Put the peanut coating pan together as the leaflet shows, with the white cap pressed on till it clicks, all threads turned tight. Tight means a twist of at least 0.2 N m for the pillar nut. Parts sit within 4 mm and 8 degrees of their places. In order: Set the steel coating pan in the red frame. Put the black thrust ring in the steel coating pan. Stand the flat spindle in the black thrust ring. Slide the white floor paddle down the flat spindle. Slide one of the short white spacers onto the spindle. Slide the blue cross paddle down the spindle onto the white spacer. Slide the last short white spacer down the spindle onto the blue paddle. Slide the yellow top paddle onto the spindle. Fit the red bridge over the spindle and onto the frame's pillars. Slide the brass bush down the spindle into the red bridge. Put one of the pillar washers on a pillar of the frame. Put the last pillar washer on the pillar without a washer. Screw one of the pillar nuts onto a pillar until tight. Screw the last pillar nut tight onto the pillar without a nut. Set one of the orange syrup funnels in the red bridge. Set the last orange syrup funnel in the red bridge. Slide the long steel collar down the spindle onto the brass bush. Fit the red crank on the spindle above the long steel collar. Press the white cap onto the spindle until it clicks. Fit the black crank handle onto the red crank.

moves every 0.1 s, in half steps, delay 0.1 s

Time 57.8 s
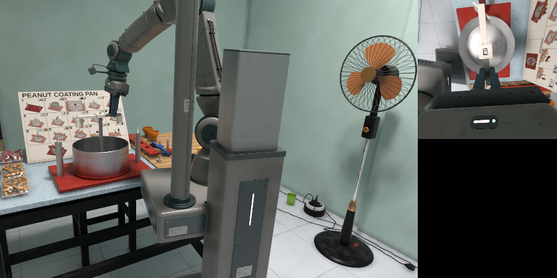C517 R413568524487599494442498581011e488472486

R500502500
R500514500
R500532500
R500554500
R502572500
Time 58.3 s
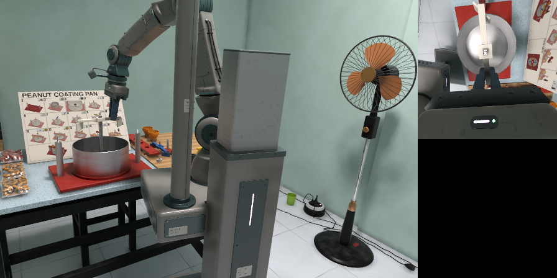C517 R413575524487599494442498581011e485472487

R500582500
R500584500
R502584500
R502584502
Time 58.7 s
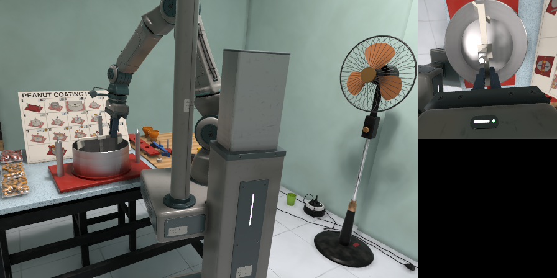C517 R413593524487599494442498581011e475476491

R500580502e447526520
R500572500
R500554500
R502534502
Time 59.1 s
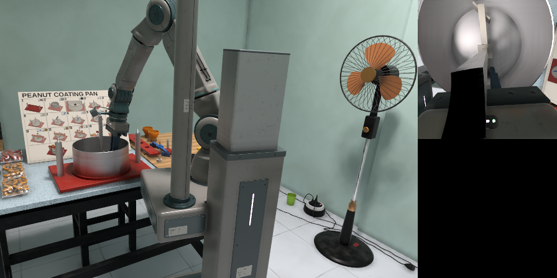C517 R413609524487599494442498581011e465482495

R502516500
hold
hold
R500500500500500498514
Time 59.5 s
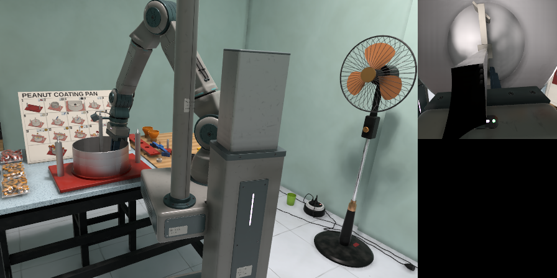C517 R413610524487599494442498581012e464482496

hold
hold
R500500500
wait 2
R500482500
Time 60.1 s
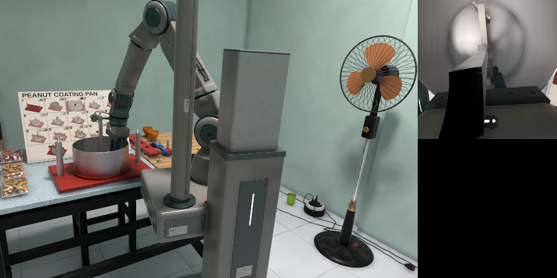C517 R413610524488599494442498581025e463483496

R500460500
R500430500
R502408502500502502500
R510390508500504502500
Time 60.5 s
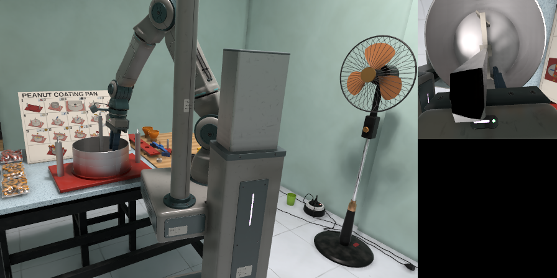C517 R413597524487599494442497581025e472477492

R524388518498510502503
R550414544497522505500
R579446567495532507500
R593466579494538509500
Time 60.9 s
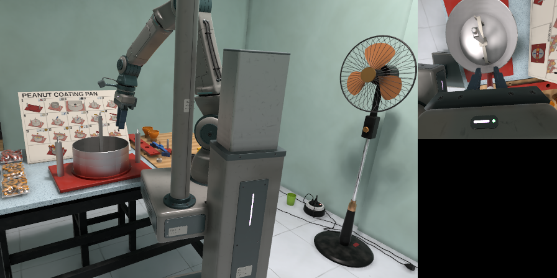C517 R424578533482598494455497589028e489471489

R595474581494540511503
R597478580496540511500
R599478580498540511500
R602476573500540512500
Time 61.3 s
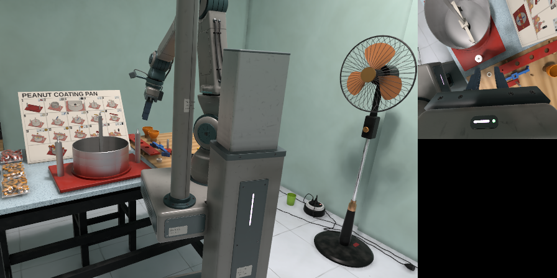C517 R447572553471596498487498599031e500470489

R607476566500542512504
R614476559500542512500
R615476555500542512500
R618476546502542512500
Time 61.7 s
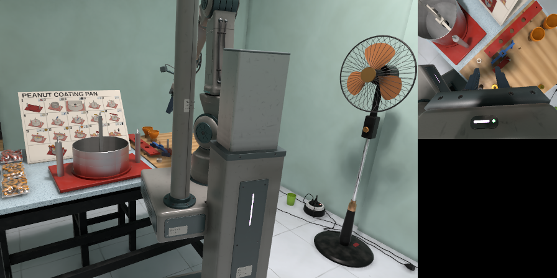C517 R469568564464593507514498599035e508469486

R622476537504540510503
R625476527504540510500e542500472
R626476523504540511500
R625480519506540511500
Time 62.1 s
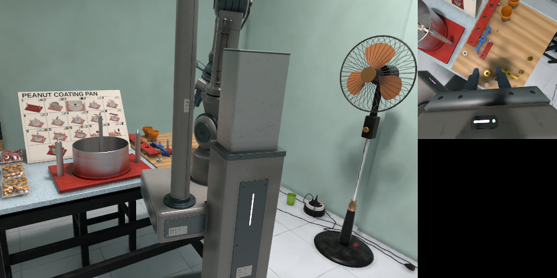C517 R499562571460589523547498588038e516469481

R625490517506540509504
R614516514505536507500
R600546515505532505500
R569576512505522503500
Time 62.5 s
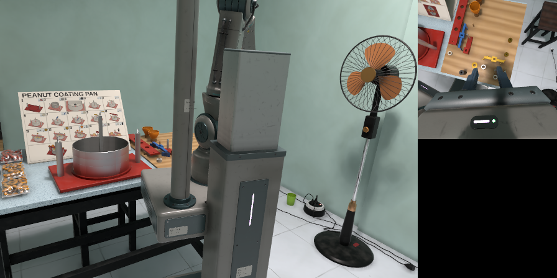C517 R521565574462586535566499575042e515469484

R542594507504512501500
R519602503502506500500
R508604501
R502602500
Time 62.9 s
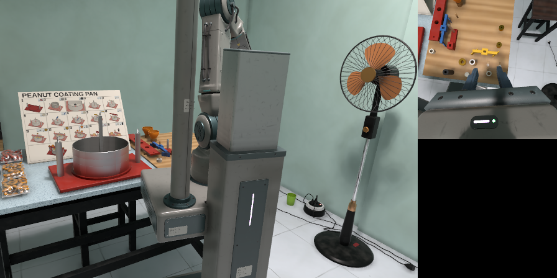C517 R526586575463585538570498572042e504474509

R498602500
R500600500e492556605
R500594500e495562598
R500572500
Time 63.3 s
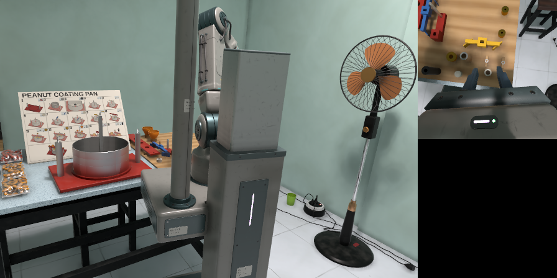C517 R526608575463585538570498572042e502486532

R500548498
R500524498
hold
hold
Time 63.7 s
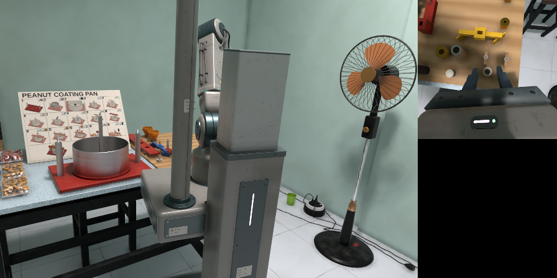C517 R526615575463585538570498572042e502491539

hold
R500510500
R498522500
R498526500
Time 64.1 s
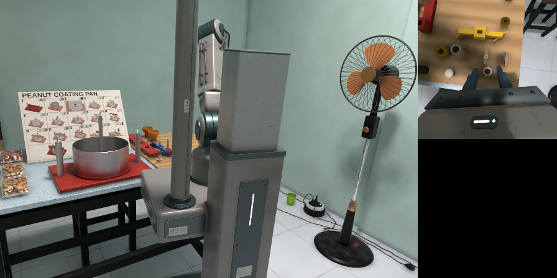C517 R526617575463585538570498572042e502493540

R500524500
R500514500
hold
hold
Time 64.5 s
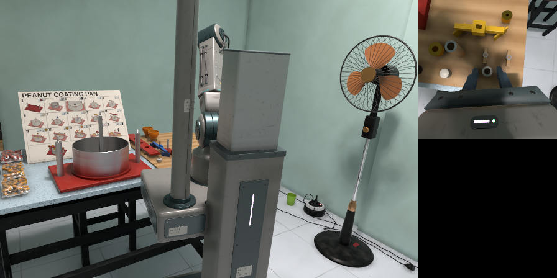C517 R526620575463585538569498572042e503495543

R502500500500500500460
R502500500500500500460
R500500500500500500472
hold
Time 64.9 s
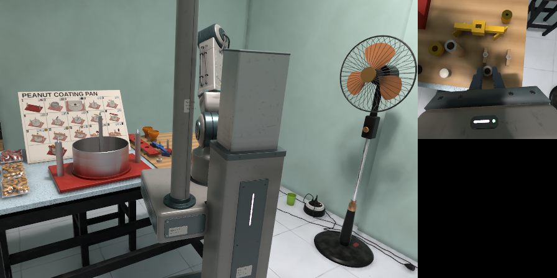C517 R526620575463585538569498572022e503495543

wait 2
R500484500
R500464500
R500434500
R496414501
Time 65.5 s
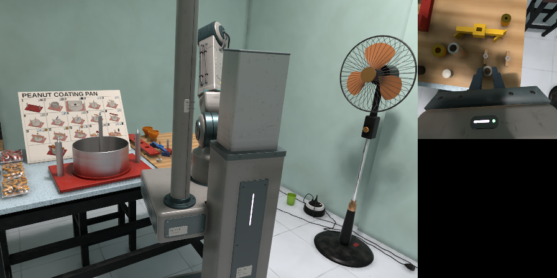C517 R526613575463585538570498572022e502489536

R478400500e485428391
R453400500500502500500
R421422500
R396450500500504500500
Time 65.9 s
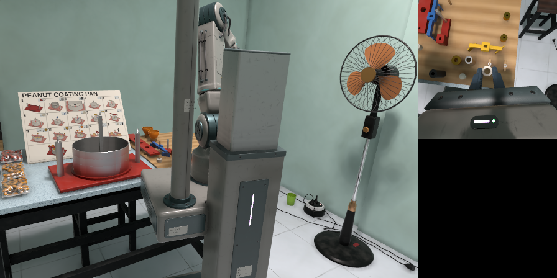C517 R519594575464585539571497571022e501475511

R381464503
R379466503500504502500
R380466501500504502500
R382466500500504500500
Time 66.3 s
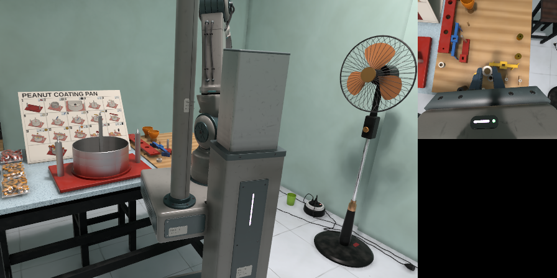C517 R494586575465584540573498569022e504470493

R381464494500504500500
R382466488
R391466481498504502500
R400466477
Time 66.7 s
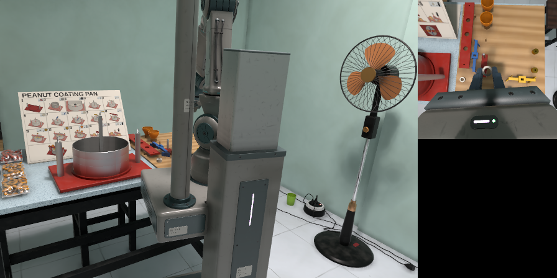C517 R468579574465584541574498567022e506469487

R409468469500504502500
R416470462500506500500
R419470455
R418468447500504500500
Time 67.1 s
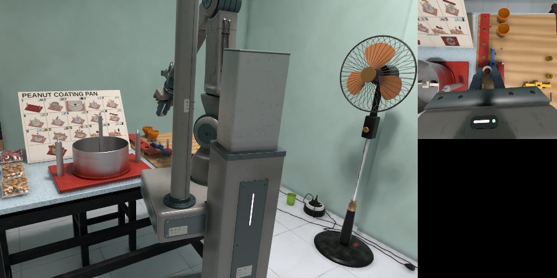C517 R446571565466584542576498565022e508469483

R414466436500504502500
R415466423500506502500
R418464417498506500500
R424464412498504500500
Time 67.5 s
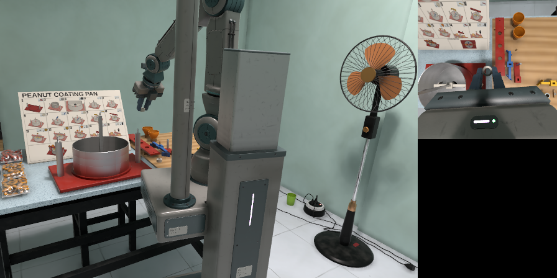C517 R428563549467584543578499562022e509469480

R425466408500504500500
R426466405500504500500
R427468407498504500500
R434476416498504500500
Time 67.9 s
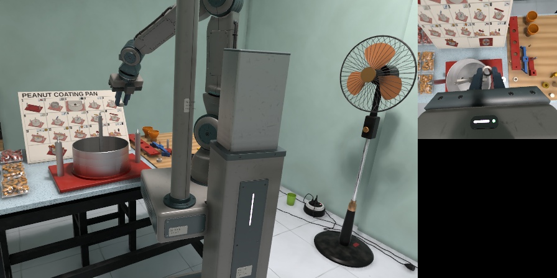C517 R412556528468584543580500560022e506469478

R442488427500504500500
R461510452
R482526479
R497522494
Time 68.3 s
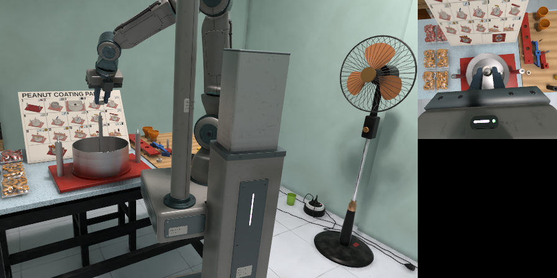C517 R404556517469584544581499558022e500469479

hold
hold
R500500502
hold
hold
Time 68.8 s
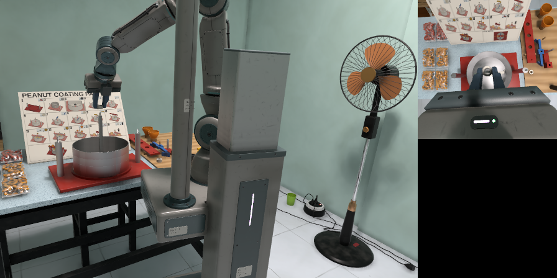C517 R404558517469584544581500558022e500469479

hold
R500508502
R500516502
R500520502
R502518500
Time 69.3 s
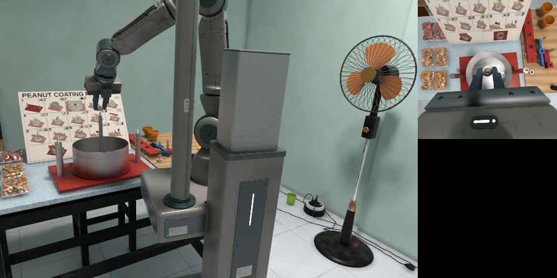C517 R404561517469584544581500558022e498469480

R502516500
R500514500
R500512500
R500510500
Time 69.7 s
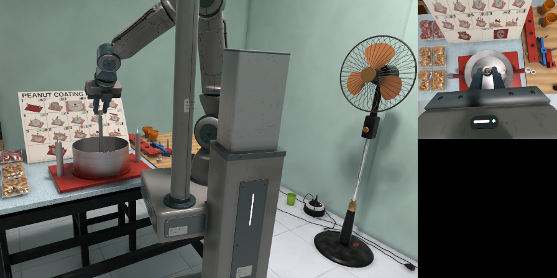C517 R404564517469584544581500558022e497470480

R500510500
R500510500
R500508500
hold
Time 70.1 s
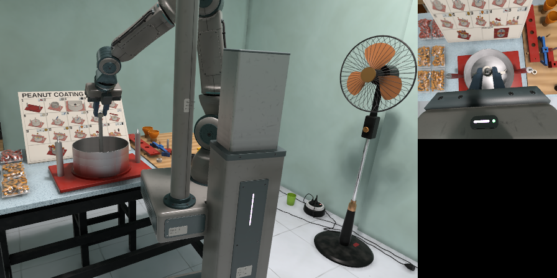C517 R404566517469584544581500558022e496470481

hold
hold
R500512500
R500530500
R500552500
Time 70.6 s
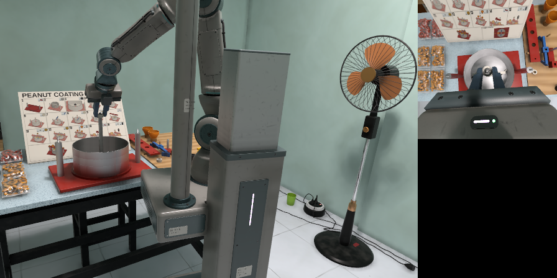C517 R404568517469584544581500558022e494470481

R500566500e459510521
R500576500
R502580502
R502580498
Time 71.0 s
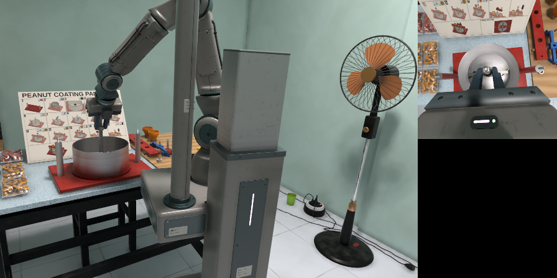C517 R404585517469584544581500558022e483473486

R500578500
R500576500
R500568500
R502550500
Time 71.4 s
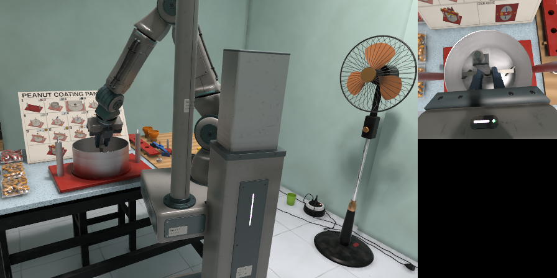C517 R404600517469585543581500559022e470478488

R502532498
R500514500
hold
hold
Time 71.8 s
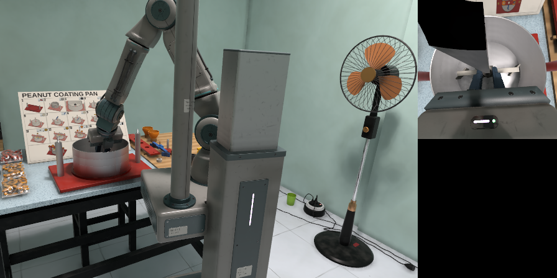C517 R404605517469584544581500559022e466480489

R500502500
R500502500500500500515
hold
hold
hold
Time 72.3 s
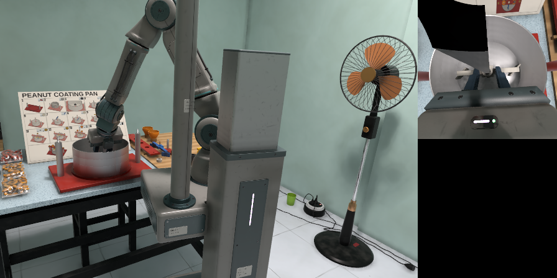C517 R404606517469584544581500559037e466480489

hold
hold
R505484493
R510468486
R518448476
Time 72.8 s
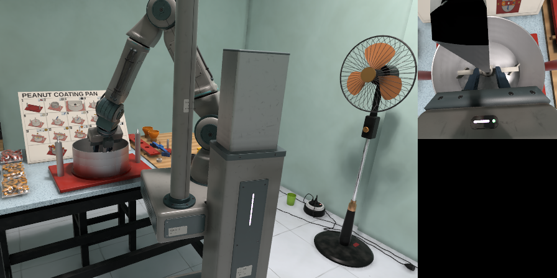C517 R405602516469584544581500559037e469478488

R521432472
R516408477
R508390488
R503378495
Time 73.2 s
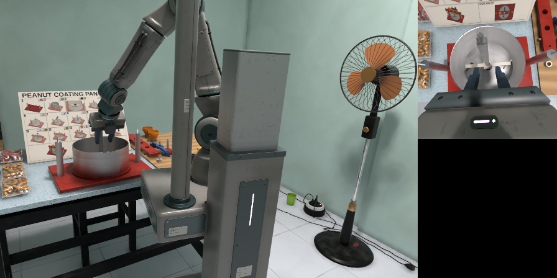C517 R408584511468584544581500559037e488471483

R502374502
R508376513498500498500
R521390527495502497497
R542440556493502495500
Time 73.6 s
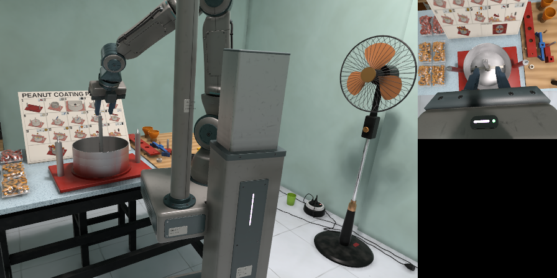C517 R410557514469585543581500558035e506469476

R561496579491500494496
R569540589490500492500
R568562588491502494500
R567572584491502494500
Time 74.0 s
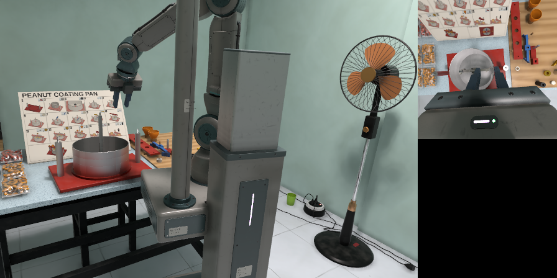C517 R424563532474589537582500558031e509469477

R567572584491502494495
R567572582491502494500
R566570584491502494500
R566570584491500494500
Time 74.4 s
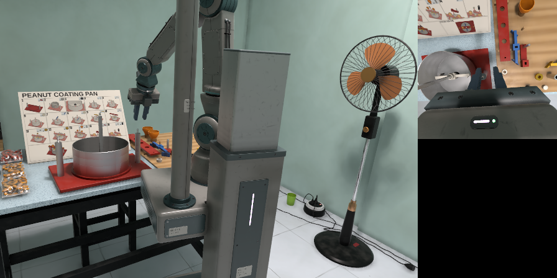C517 R440580553479593530583500556026e501469485

R565570582491500494496
R565574580493502493500
R560576575493502493500
R545582557493500495500
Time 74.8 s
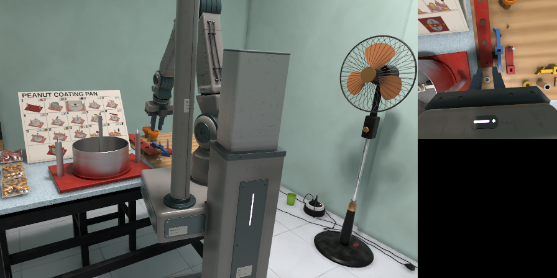C517 R451594568484596525583499556022e491474502

R529584538495500497500
R515568518
R505546505
R502522500
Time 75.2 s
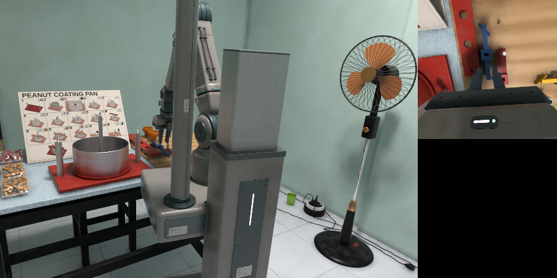C517 R456609573486596523583499556022e487480516

R500508500
hold
hold
R500512500
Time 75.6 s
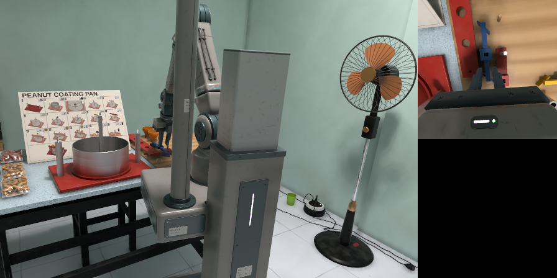C517 R456610573485596523583499556022e486480516

R500524498
R500532500
R500528500
R500518500
